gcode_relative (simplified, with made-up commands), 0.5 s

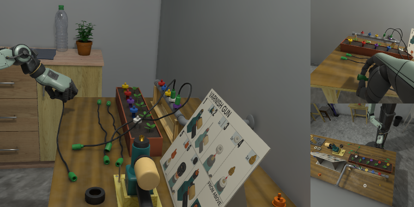R 64 400 60, -26 30 -92, 72 69 3, 2, tips 22 40 128, 28 70 131, 8 52 78, -13 50 70. Base. Camera 1332 -272 564, -69 64 -33, 66 74 7

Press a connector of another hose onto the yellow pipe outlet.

G91 G1 X19.2 Y13.9 Z99.3 A-8.3 B-17.2 C6.3 S0.0
M100 (thumb) 1.3 -0.1 0.1
M100 (middle) 0.0 1.8 -0.6
M100 (ring) 0.0 0.9 -1.5
